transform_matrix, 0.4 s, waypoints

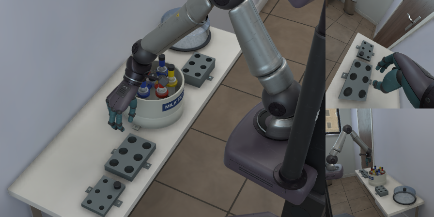R 465 214 157, 0 0 -100, 9 100 0, 30, tips 15 24 125, 24 69 126, 6 69 125, -10 40 66, -21 39 60. Base. Camera -320 1060 1365, 43 -56 -71, -80 -60 0
matrix: -0.996 0.092 -0.002 0.465 0.092 0.996 -0.001 0.214 0.002 -0.001 -1.000 0.157; gripper: 0.030; thumb: 0.015 0.024 0.125; index: 0.024 0.069 0.126; middle: 0.006 0.069 0.125; ring: -0.010 0.040 0.066; little: -0.021 0.039 0.060
base: 0.000 0.000 0.000

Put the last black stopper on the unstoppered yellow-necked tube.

matrix: -0.994 -0.109 -0.001 0.403 -0.109 0.994 -0.001 0.337 0.001 -0.001 -1.000 0.068; middle: 0.006 0.068 0.125
